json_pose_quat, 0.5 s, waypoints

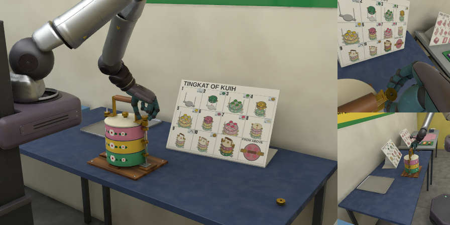R 473 -34 209, 13 13 -98, 67 -74 -1, 21, tips 13 28 124, 24 63 126, 6 63 125, -10 41 57, -21 41 52. Base. Camera -583 -958 659, 76 58 -30, 61 -79 -1
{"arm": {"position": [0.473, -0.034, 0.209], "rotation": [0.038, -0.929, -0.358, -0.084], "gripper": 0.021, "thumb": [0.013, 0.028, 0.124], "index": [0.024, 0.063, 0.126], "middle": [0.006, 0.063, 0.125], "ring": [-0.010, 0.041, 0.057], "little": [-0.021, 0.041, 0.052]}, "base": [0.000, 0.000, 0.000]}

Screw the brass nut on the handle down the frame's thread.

{"arm": {"position": [0.473, -0.033, 0.209], "rotation": [0.021, -0.974, -0.212, -0.082], "gripper": 0.006, "thumb": [0.018, 0.039, 0.122], "index": [0.023, 0.059, 0.125], "middle": [0.006, 0.059, 0.124], "ring": [-0.011, 0.043, 0.056]}}
